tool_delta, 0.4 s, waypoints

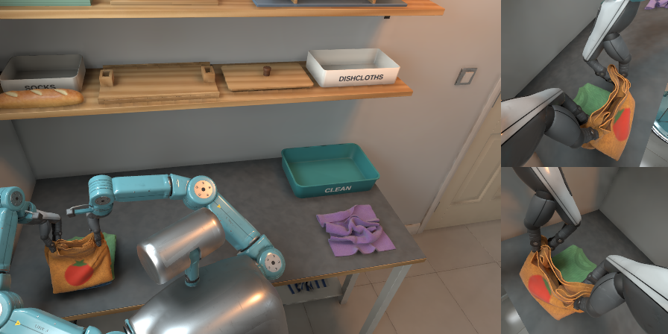R -419 965 753, 4 91 -42, -46 39 80, 1, tips 12 32 124, 21 46 124, 9 50 126. L -536 963 726, 16 90 -40, -21 -36 -91, 2, tips 19 -32 125, 21 -50 125, 3 -47 125. Base. Camera 1950, 4 64 77, 100 -7 0

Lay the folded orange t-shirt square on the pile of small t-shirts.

R472593528517503497499t508537483i497479488m496488493 L459416529486509494498t501461482i496525487m502512493 B500500500
